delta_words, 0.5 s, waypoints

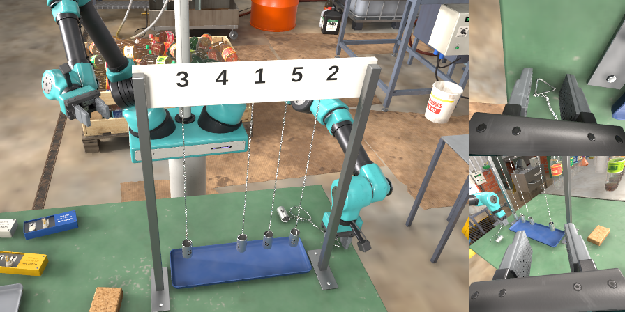R -334 579 936, 71 7 -71, -71 0 -71, 45. L 329 898 811, 0 100 0, -98 0 -18, 37. Camera 910, 3 60 80, 100 -4 0

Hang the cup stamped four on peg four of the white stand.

R right 0 L right 1 down 4 close 12
